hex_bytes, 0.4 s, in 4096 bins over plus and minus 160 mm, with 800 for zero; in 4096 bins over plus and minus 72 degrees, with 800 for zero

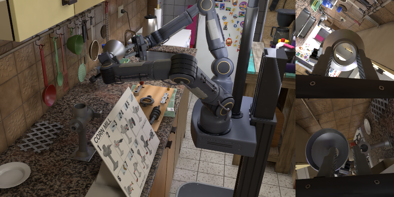R -102 544 1545, -73 16 -66, 21 98 0, 28. L -165 517 1385, -13 9 99, -50 -86 1, 40. Base. Camera 853, 1 46 89, 100 -3 0

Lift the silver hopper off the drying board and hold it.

7947FD919800800800BF280380E7FB8017FB7F8BEE800800800
